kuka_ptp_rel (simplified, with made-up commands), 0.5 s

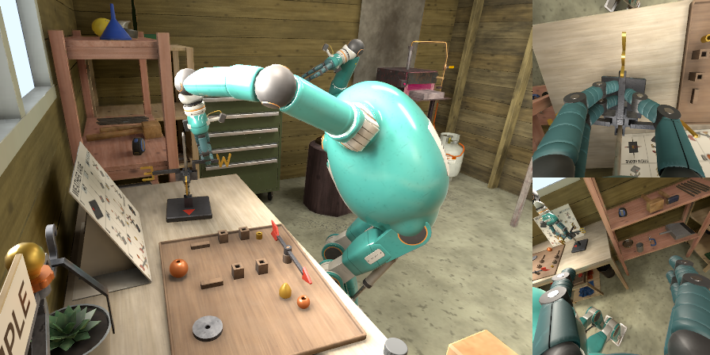R joints 57 74 72 139 -55 112 -38, 285 -295 361, 70 51 -50, 48 -85 -21, 126, tips 0 -75 146, 12 74 147, -12 74 147. L joints -28 130 60 89 -54 87 146, 478 336 168, -13 -14 -98, -50 86 -5, 4, tips 0 11 145, 12 -10 146, -12 -9 147. Torso joints 348. Base. Camera 20 1261 525, 26 -89 -37, -96 -29 2

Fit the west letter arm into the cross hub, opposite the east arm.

L: PTP_REL {A1 -0.91, A2 -0.13, A3 -0.73, A4 0.75, A5 -0.15, A6 -1.96, A7 -0.08}
L: GRIP(0.0)
